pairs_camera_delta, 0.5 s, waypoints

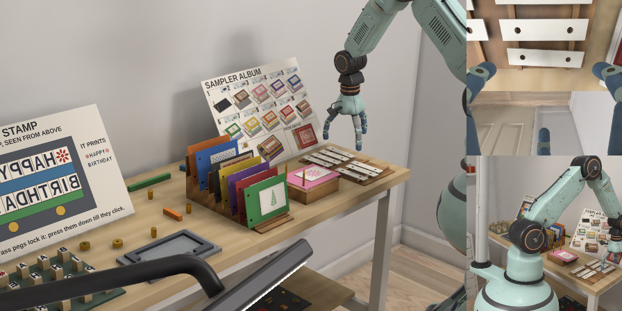R 364 -57 2180, 6 90 43, -23 -41 88, 130, tips 0 -73 147, 63 37 147, -63 36 147. Base. Camera 821, 1 -93 -38

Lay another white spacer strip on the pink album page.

position x=-3 y=+31 z=+11 rotation rx=-0.1 ry=+2.0 rz=+0.8 grip=-10 thumb thumb_x=+0 thumb_y=+6 thumb_z=+0 index index_x=-4 index_y=-3 index_z=+0 middle middle_x=+4 middle_y=-2 middle_z=+0 | base forward=+0 left=+0 turn_left=+0.0
